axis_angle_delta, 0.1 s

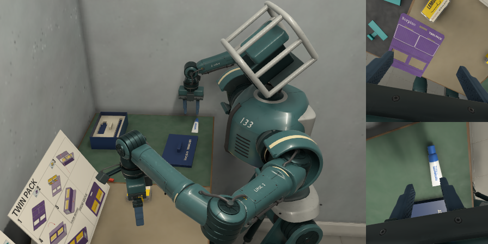R 157 -565 89, 0 0 -100, -95 32 0, 44. L 467 178 258, 0 0 -100, 0 -100 0, 110. Base. Camera 489 1021 1061, -15 -83 -54, -98 19 -2

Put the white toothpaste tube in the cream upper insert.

right position: -1.9 -0.2 -2.4; rotation: 0.12 0.04 -0.99 0.4
left position: 0.0 0.0 -0.1
